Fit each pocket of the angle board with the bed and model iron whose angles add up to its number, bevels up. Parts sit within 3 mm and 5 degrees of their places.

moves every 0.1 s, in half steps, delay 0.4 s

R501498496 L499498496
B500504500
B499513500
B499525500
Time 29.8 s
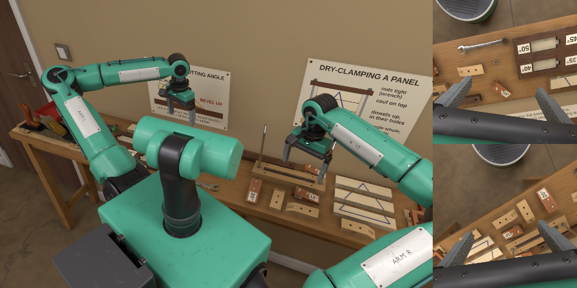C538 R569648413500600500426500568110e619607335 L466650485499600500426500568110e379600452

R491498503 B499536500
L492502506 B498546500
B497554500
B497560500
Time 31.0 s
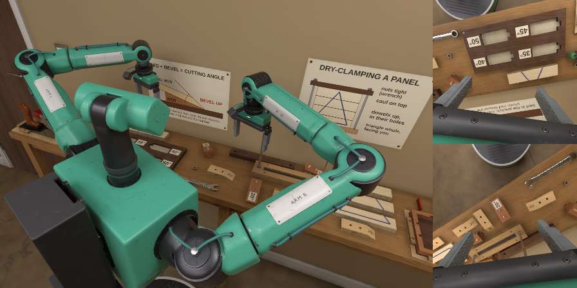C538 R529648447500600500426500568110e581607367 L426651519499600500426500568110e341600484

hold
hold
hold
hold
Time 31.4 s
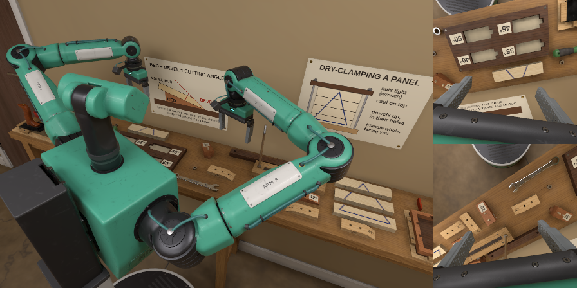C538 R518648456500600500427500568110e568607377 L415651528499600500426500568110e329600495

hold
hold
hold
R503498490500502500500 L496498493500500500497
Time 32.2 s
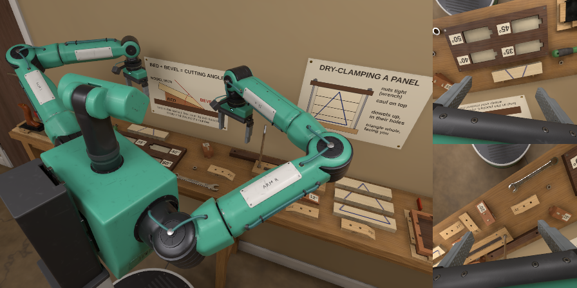C538 R518648456500600500427500568110e567607379 L415651528499600500426500568110e328600495

R529490425500524500500e517500424 L455556488497492503495
R532490424500526500500e513498418 L470568497497492503500e480576502
R531488420500528500500 L478580504497492503496e483500480
R534486408500532500500 L487586500496492505500e490486486
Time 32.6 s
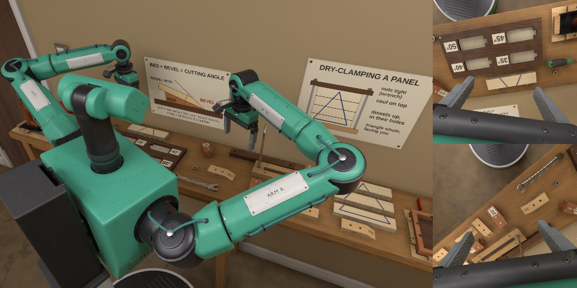C538 R522647444500600500437500578110e571607369 L404655524499600498423500564102e320613494

R537484398500534500500 L506594495496490505495e506526514
R533488412498530501500 L528586490495490503500e523584541
R527490433498524499500 L550568480496490501500e542648555
R518492453498518499500 L566550470498490501495e566674558
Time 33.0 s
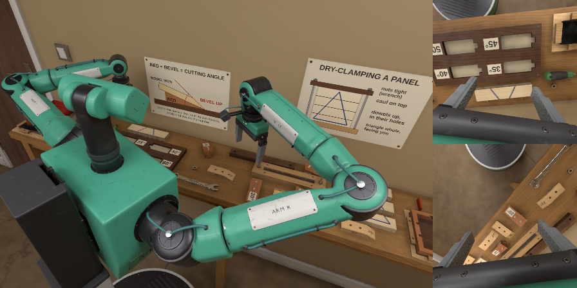C538 R529645427500600501455499589110e574607350 L398671524497600495419500559093e314627493

R508496473 L579536459497490503500e589652559
R501498490500502500500 L592520451497490503496e601600558
L598508446495490503500e606562556
L598500446495490503495e603528552
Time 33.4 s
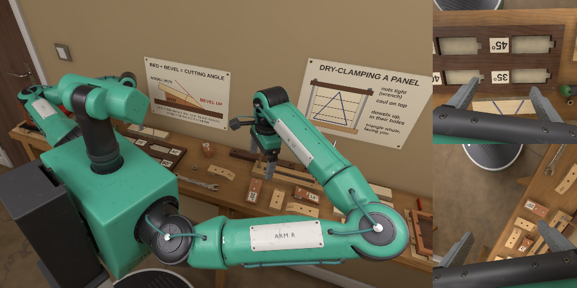C538 R536642408500600500477500597110e574611327 L408690520495599491414500552083e322653503

L594498445496490501500e599506547
L594498445494490500496e602496542
L594498445494490500500e602486537
L594496445494490500495e601476533
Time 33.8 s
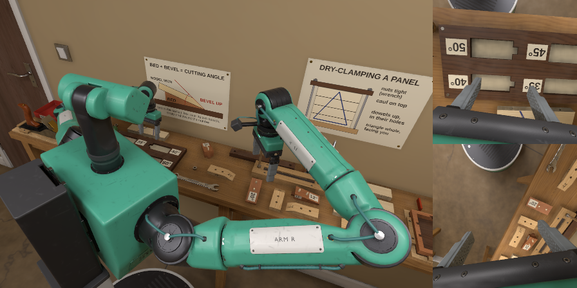C538 R536642408500600500478500597110e574611326 L427693511493599488411499546074e340668512

L596496446494488500500e600464529
L596496446494490500495e600464522
L595496448496494499500e607484512
L595496448496498499496e610492504
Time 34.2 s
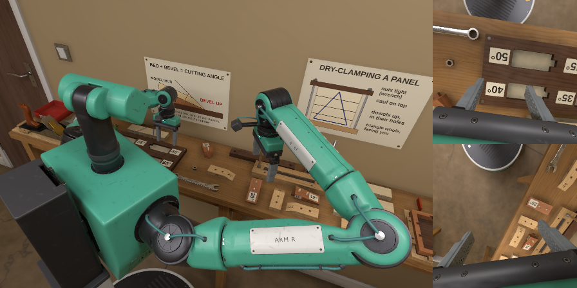C538 R536642407500600500478500597110e574611326 L451693498492598484408499538065e368665524

L595498448e607480499
L595498450e605480492
L595496450
L595496448
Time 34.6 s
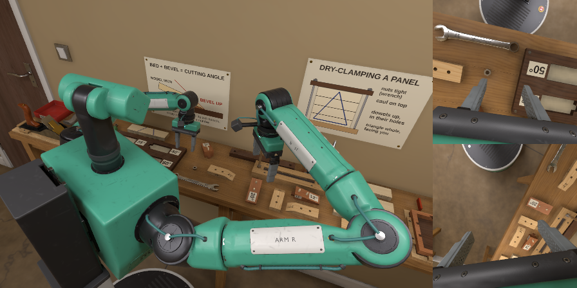C538 R536642407500600500478500597110e574611326 L473693486492598481406499534056e392660527

L595498448
L595498450501500498497
L595498450
L595500450
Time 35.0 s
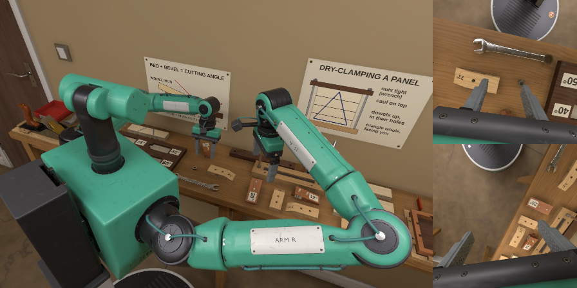C538 R537642407500600500478500597110e574611326 L492692477492598480406499533056e410657525

L595502450
L594508451e584490444
L592516453
L584524457
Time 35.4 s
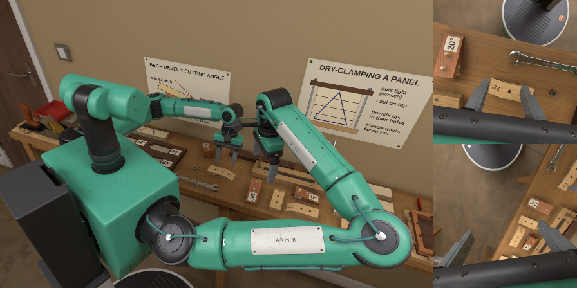C538 R537642407500600500478500597110e574611326 L514692465492598481406499534053e434656517

L564536467
L539540481
R496498501 L515524492
hold
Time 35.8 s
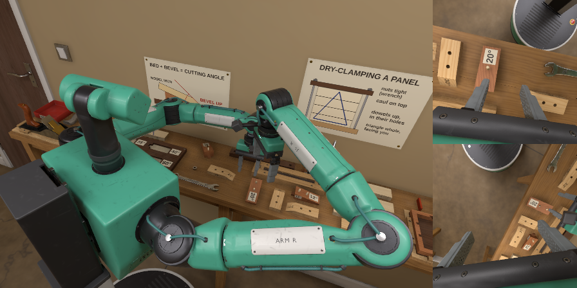C538 R537642407500600500478500597110e574611326 L535695454492598481406498534053e454655504

hold
hold
hold
hold
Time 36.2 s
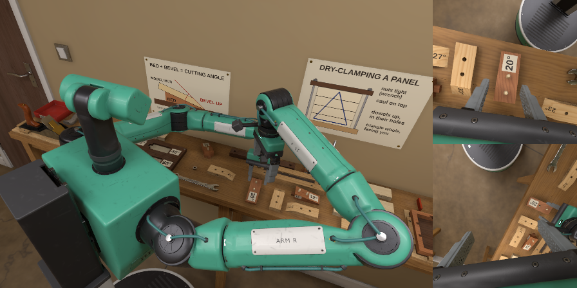C538 R537642407500600500478500597110e574611326 L543702450492598481406499534053e461657496

R496496501 L496498501
R494496500
L496496501
hold
hold
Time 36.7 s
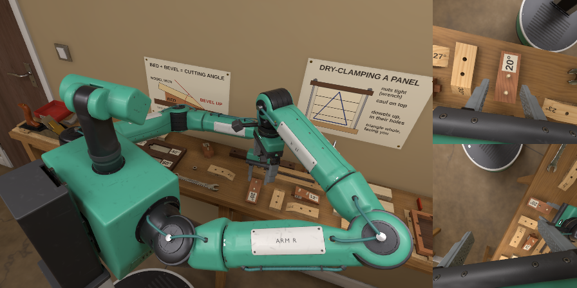C538 R537642407500600500478500597110e574611326 L543702450493598481406499534053e461658496

L494518505
L493536510499498498500
L493546508
L496546505
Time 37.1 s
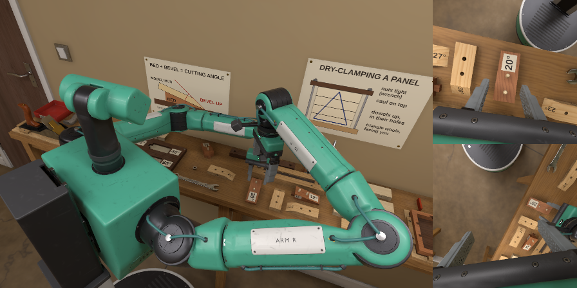C538 R536642407500600500478500597110e574611326 L543701450493598481406499534053e461658496

L498536499
L496522499
L496510499
hold
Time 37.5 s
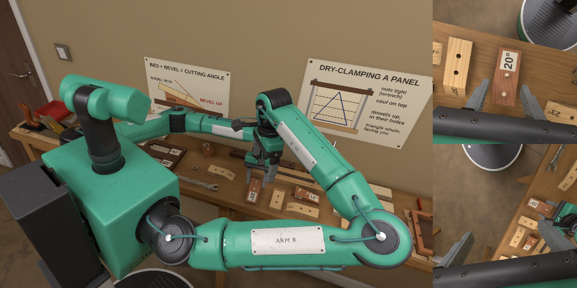C538 R536642407500600500478500597110e574611326 L542710452494598480405501533053e459663497

hold
L498498501500500500460
L498498501500500500460
L498498499500500500460
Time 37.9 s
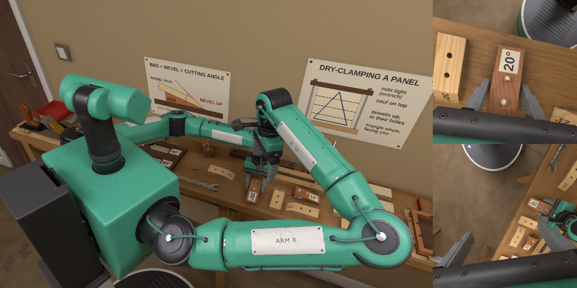C538 R536642407500600500478500597110e574611326 L542715452494598480406500533053e459665497

L498498499500500500490
L498498499500500500490
L498498499500500500490
hold
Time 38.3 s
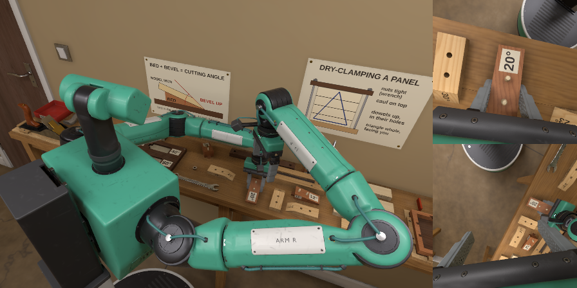C538 R536642407500600500478500597110e574611326 L542715452493598480406500533043e459665496

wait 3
L496468501e503478503
L491440501
L468432509500488500500
R498502501500498500493 L440440519500476500500
R505518512500490500500 L420456530498468499500
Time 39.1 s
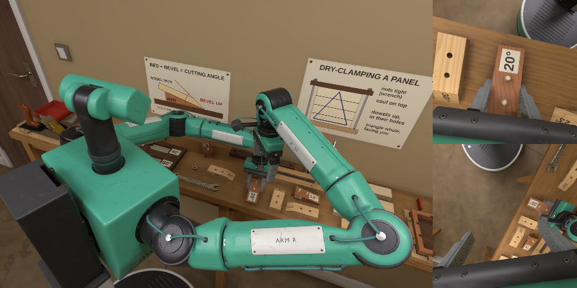C538 R536642407500600500478500597110e574611326 L542712452493598480406500533043e459663497

R514536521500482500485 L406474534498466501500
R524554530500474500500 L402488535499466502500
R529566534501468498489 L402494535499466502500e406502555
R531572537501466498500 L400496534499464502500e401502549
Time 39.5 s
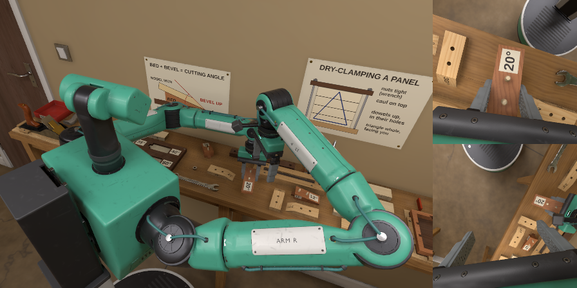C538 R537643407500600501476499597103e574611326 L534700455497598480402501521043e454659503

R531572537500466500489 L397496535499464502500
R530570538500466500500 L399498536498466501500
R533572537501464498489e509532526 L399498536498466501500
R533572537501466498500e507526525 L399500536499466502500
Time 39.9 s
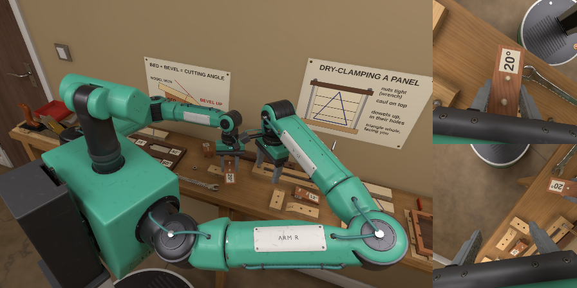C538 R543656414500600500456500590081e576618329 L513698463502598480400501494043e434660516

R531570537502466501495 L402500535499466502500
R532570539502466501500 L402498535499464502500
R533570537501466498500 L402498535499466502500
R533572537501466498500 L401500537499466502500
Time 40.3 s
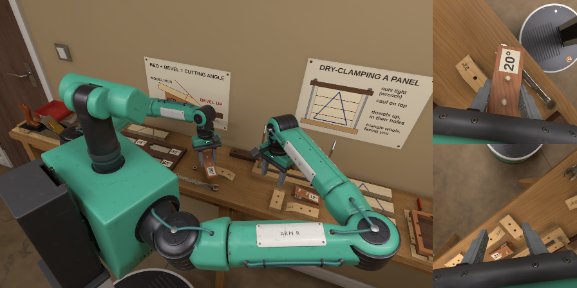C538 R551673423500600500433500575059e579625334 L491698471508598480405501468043e410662525

R531570537502466499500 L399500536499464502500e371480486
R527560529502472499500 L401500537500466500500e365476476
R520544523501478498500 L403500535500466500500e371476465
R511522512500488500500 L402502535499466502500e372472454
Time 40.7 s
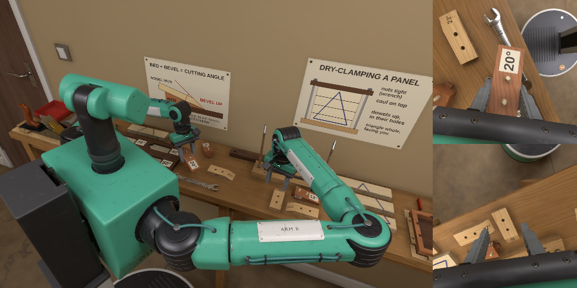C538 R559691433499600499414500552054e580634342 L467698480513598484419500441043e376660526

L402504535499466502500e375468443
R501498498502500499500 L404510533500466500500e381460432
L410518533500466500500
L432528525500472500500
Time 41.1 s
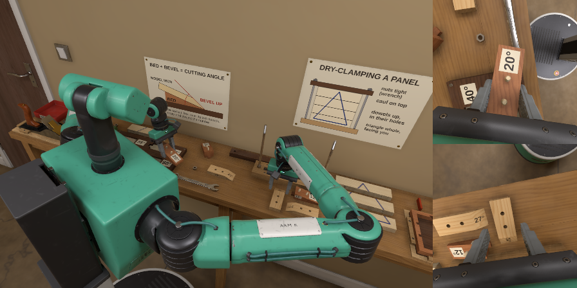C538 R564701438500600499407500537054e581638346 L447698487516598487436500424043e353656521

L455536518500480500500
L479524508499490502500
hold
L501498498
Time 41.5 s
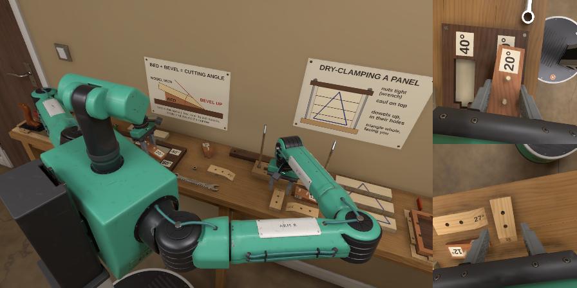C538 R564701438500600500407500536054e581639347 L425703495520598492459500409043e322646503

hold
hold
hold
L501498496
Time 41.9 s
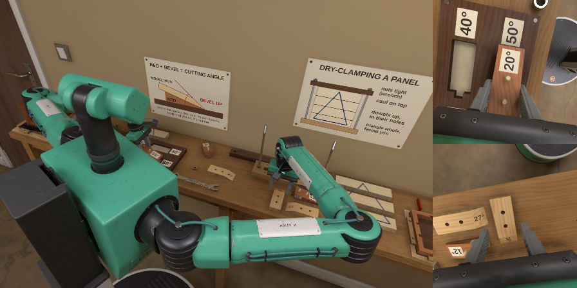C538 R564702438500600500407500536054e581639347 L423706497519598492463500407043e319645501

R501498496
L501496496
hold
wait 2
R500520500 L496502501502498499500
